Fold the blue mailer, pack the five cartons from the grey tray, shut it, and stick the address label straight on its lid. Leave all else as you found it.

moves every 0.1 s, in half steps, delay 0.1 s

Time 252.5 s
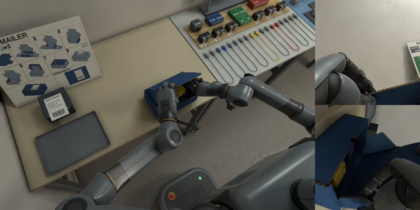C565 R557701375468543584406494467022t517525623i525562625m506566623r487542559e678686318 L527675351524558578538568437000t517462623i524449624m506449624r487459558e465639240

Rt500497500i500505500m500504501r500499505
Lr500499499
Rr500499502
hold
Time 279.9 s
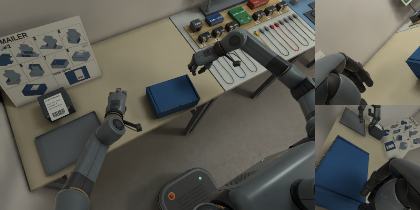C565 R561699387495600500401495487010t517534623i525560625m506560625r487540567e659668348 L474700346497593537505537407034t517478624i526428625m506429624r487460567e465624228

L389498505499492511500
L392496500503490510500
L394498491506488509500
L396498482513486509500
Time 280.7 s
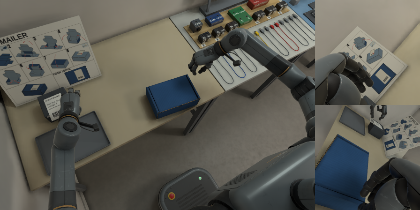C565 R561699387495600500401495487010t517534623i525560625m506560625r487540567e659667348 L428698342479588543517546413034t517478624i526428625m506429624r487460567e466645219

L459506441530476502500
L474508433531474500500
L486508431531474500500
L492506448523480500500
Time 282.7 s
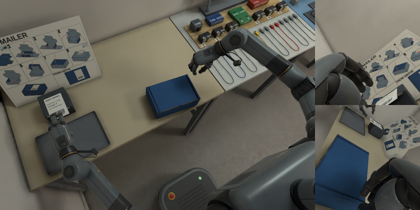C565 R561698387495600500401495487010t517534623i525560625m506560625r487540567e659667348 L416707326457552574526585454034t517478624i526428625m506429624r487460567e509703224

L487530530514498507500
L488518526
L490508517
L495506512
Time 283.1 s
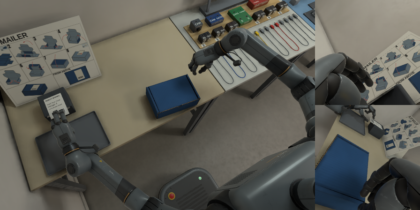C565 R561698388495600500401495487010t517534623i525560625m506560625r487540567e659667348 L413713332455544578522590462034t517478624i526428625m506429624r487460567e512704240

L495504505
L497504505
hold
hold
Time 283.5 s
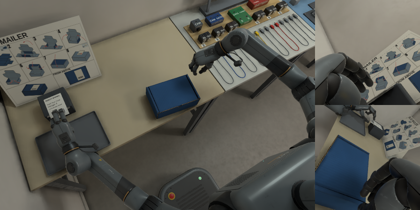C565 R562698387495600500401495487010t517534623i525560625m506560625r487540567e659667348 L412713332455544577522590462034t517478624i526428625m506429624r487460567e511703242

L499504504t500498500i500501500m500501500
Lt500494500i500505500m500505500
L499504504500502500500t500494500
Lt500495500i500505500m500505500
Lt500495500i500505500m500505500
Lt500495500i500505500m500505500
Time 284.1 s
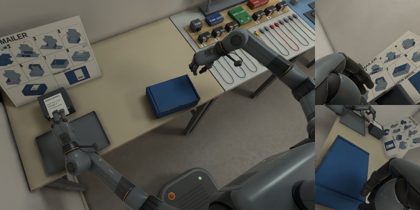C565 R562698387495600500401495487010t517534623i525560625m506560625r487540567e659667348 L413713333455544578522590462022t517472624i525433625m506434624r487460567e511703242

L497506503t500495500i500505500m500505500
Lt500495500i500505500m500505500
Lt500495500i500505500m500505500
Lt500495500i499505500m500505500
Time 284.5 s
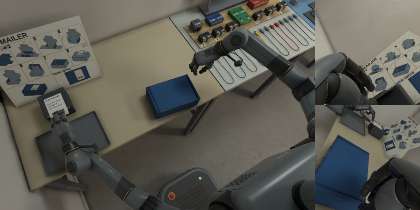C565 R562698387495600500401495487010t517534623i525560625m506560625r487540567e659667348 L413713333455544578522590462010t517466624i525440625m506440625r487460567e511703242

Lt500495500i499506500m500505500
Lt500495500i499506500m500505500
Lt500496499i500502499m500502499
Lt501489495i500504497m500504497r500500498
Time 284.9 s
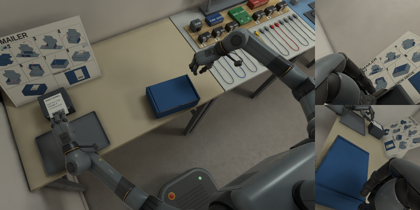C565 R562698387495600500401495487010t517534623i525560625m506560625r487540567e659667348 L413713333455544578521590462000t517461624i524446625m506446625r487460567e511703242

Lt502482492i499507496m500507495r500500497
Lt503481492i499509496m500509495r500500497
Lt503483494r500500497
Lr500500497
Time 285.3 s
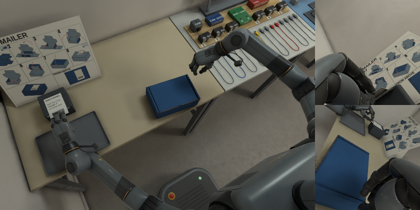C565 R562698387495600500401495487010t517534623i525560625m506560625r487540567e659667348 L413713333455543578521590462000t516458623i524446624m506446624r487460564e511703242

Lr500500497
Lt503484493r500500497
hold
Lr500499497
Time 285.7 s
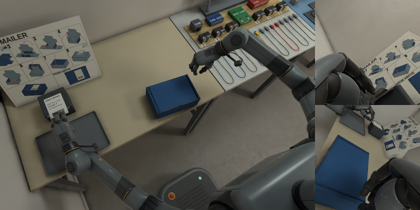C565 R562698387495600500401495487010t517534623i525560625m506560625r487540567e659667348 L413713333455543578521590462000t516458623i524446624m506446624r487460560e511703242

hold
hold
L496508501r500499499
hold
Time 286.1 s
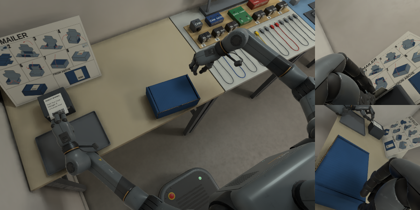C565 R562698387495600500401495487010t517534623i525560625m506560625r487540567e659667348 L413713333455543578521590462000t517458623i524446624m506446624r487459557e511703242

hold
L498502499
L499496496
L503484489
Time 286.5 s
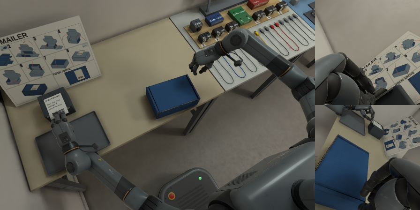C565 R562698387495600500401495487010t517534623i525560625m506560625r487540567e659667348 L413713333455544578522590462000t517458623i524446624m506446624r487458557e511703241

L511470480
R501498498 L517456464500498500500
L520446457t502486495m500507497r500499499
L521442455t501492497i499507497m500504498
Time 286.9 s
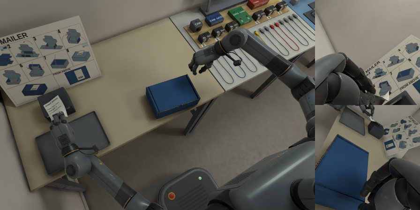C565 R561698387495600500401495487010t517534623i525560625m506560625r487540567e659667348 L415705328455544577522590462000t517457622i524446624m506448623r487458557e513705235

L523440455
R502500499 L524438458t502490496
L523440463t502488495i499508497m500504498
R502500499 L514458476t502487495
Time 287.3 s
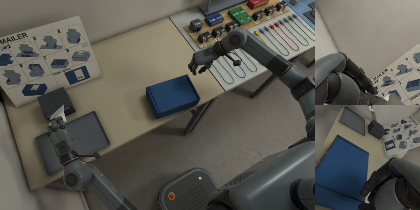C565 R561698387495600500401495487010t517534623i525560625m506560625r487540567e659667348 L420692318455544577522590462000t517458622i524447624m506448623r486457556e515705220

L506484490t502491497i499506498m500503499
L500498500
hold
hold
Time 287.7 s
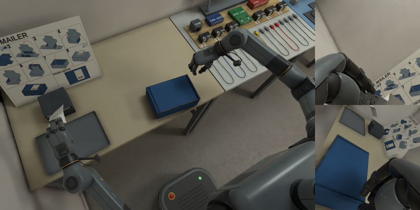C565 R561698387495600500401495487010t517534623i525560625m506560625r487540567e659667348 L422689316455544577522590462000t517458623i524446624m506448623r486457556e514704215

hold
hold
L499500498
hold
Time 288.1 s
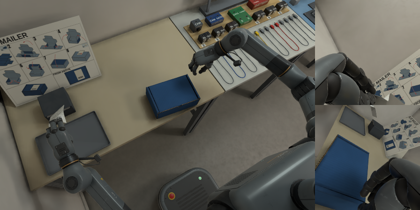C565 R561698387495600500401495487010t517534623i525560625m506560625r487540567e659667348 L422689316455544578522590462000t517458623i524446624m506448623r486457556e514704215

hold
L530476519489496499500
L561456542481494499500
L580460551483494498500t501489496i499507497m500503498
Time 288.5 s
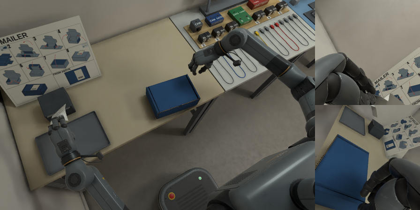C565 R561698387495600500401495487010t517534623i525560625m506560625r487540567e659667348 L426685319454548574523588458000t517458623i524446624m506448623r486457556e513703212

L585476554487496499500t502487495i499508497m500504498
L587486555t502486494i499509496m500505497
L587492555496500501500t502485494e474486505
L587494555i499510496
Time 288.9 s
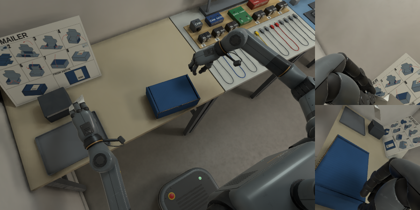C565 R561698387495600500401495487010t517534623i525560625m506560625r487540567e659667348 L444681330452554569525584452000t517457622i524447624m506448623r486457556e503695204

L589496553499502502500
L590500550501504502500
L590502548502504501500e522526537
L591504546504504501500t502488495i499508497m500504498e529528540
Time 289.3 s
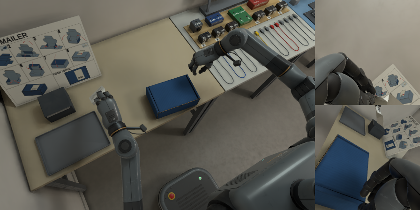C565 R561698387495600500401495487010t517534623i525560625m506560625r487540567e659667348 L463681342452554569523584451000t517457622i524447624m506449623r486457556e502697210

L592506544507504502500t502491497i499507498m500503499e538530540
L592508542507504502500e543528538
L594510541507504502500e545524536
L595510537509506502500m500502499e544520532
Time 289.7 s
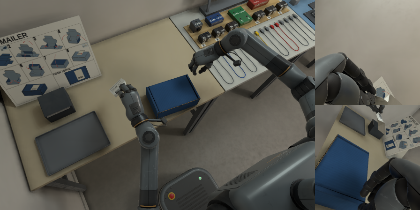C565 R561698387495600500401495487010t517534623i525560625m506560625r487540567e659667348 L483682351453550573521587454000t517458623i524447625m506449623r486457556e510703218

L596512532511506503500e538516525
L597514528511506503500e527512522
L598516526511508503500
L597518522513508503500t502488495i499508496m500503498
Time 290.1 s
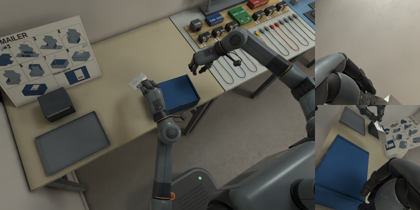C565 R561699387495600500401495487010t517534623i525560625m506560625r487540567e659667348 L505685358454543578517590461000t517458623i524447625m506448623r486457556e519706225

L598518517516508504500t502486494m500504498
L600520509516508504500t502488495m500503498
L600520502518510504500t501490497i499507497m500502499
L598520496520510505500
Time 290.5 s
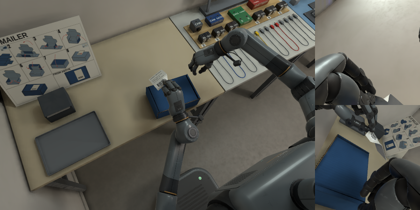C565 R561698387495600500401495487010t517534623i525560625m506560625r487540567e659667348 L526688362458531585512595471000t517457622i524447624m506448623r486457556e520707229

L592520494518510506500t502488496i499508497m500503499
L557514495511506503500t502487495m500505498
Lt502485494i499510496m500506497
L500500500t502488495i499509496m500504498
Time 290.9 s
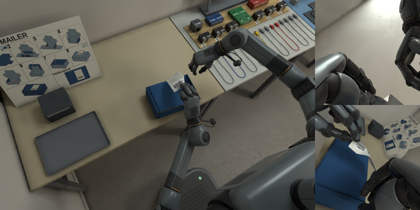C565 R561698387495600500401495487010t517534623i525560625m506560625r487540567e659667348 L542692361461520590508598481000t516457623i524447624m506448624r486457556e521707234

Lt502491496i499508497m500503499
hold
Li499507497
L498502501
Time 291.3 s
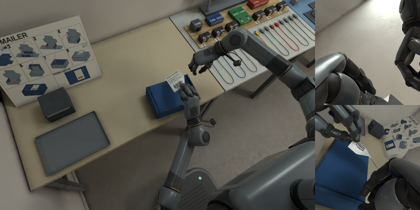C565 R561698387495600500401495487010t517534623i525560625m506560625r487540567e659667348 L542691361462521590508598481000t516458623i524447624m506449624r486457556e521707234

hold
hold
hold
hold
L501510498495504512500
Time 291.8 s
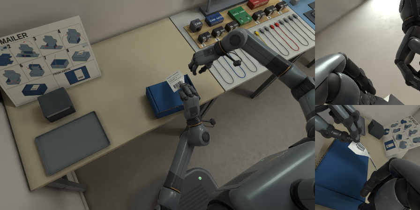C565 R561698387495600500401495487010t517534623i525560625m506560625r487540567e659667348 L542692361462521590508598481000t516458623i524447624m506449624r486457556e521707234

L505520495492508523500
L506526492491510529500
L506528492490510532500
L506528492488510532500
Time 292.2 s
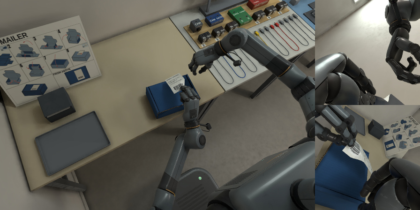C565 R561698387495600500401495487010t517534623i525560625m506560625r487540567e659667348 L543696360463519591489596475000t516458623i524447624m506449624r486457556e516706233

L506524492489508530500
L505516495493506519500
hold
hold
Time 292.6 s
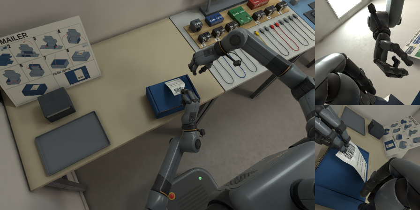C565 R561698387495600500401495487010t517534623i525560625m506560625r487540567e659667348 L544700359464519591472591470000t516458623i524447624m506449624r486457556e509704231

hold
hold
hold
L502498499
hold
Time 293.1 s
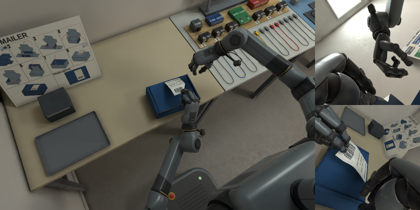C565 R561698387495600500401495487010t517534623i525560625m506560625r487540567e659667348 L544700359464519591472591470000t516458623i524447624m506449624r486457556e509703231

hold
hold
R475498490 L500508500500502500500
R451498480 L498518501500504500500
